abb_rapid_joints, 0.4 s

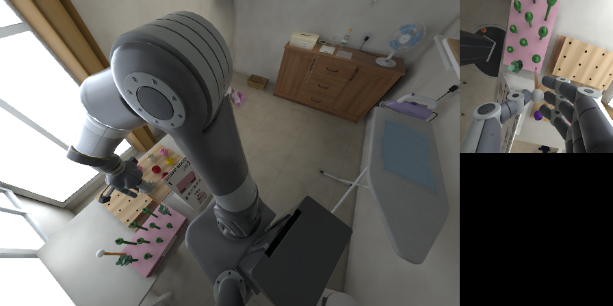R joints -8 8 23 125 -19 55 -10, 418 199 1088, 0 1 -100, 88 47 0, 20, tips 0 -21 176, 30 18 177, 0 23 178, -30 17 177. Torso joints 838. Base. Camera -9 106 1696, 41 -40 -82, -70 -71 0
MoveAbsJ [-7.7,8.4,22.5,124.8,-18.7,55.2,-10.1], vmax, fine, tool0;
g_MoveTo 20.3;
Set_thumb [0.0,-21.0,175.7];
Set_index [30.3,17.9,177.2];
Set_middle [0.0,22.6,178.2];
Set_ring [-30.3,17.2,177.4];
Set_torso [838.0];
Set_base [0.0,0.0,0.0];

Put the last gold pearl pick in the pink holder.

MoveAbsJ [-8.4,8.8,22.6,127.2,-18.6,50.7,-7.0], vmax, fine, tool0;
g_MoveTo 4.9;
Set_thumb [0.0,-18.5,175.1];
Set_index [30.3,18.0,177.3];
Set_middle [0.0,19.2,177.0];
Set_ring [-30.3,16.5,177.0];
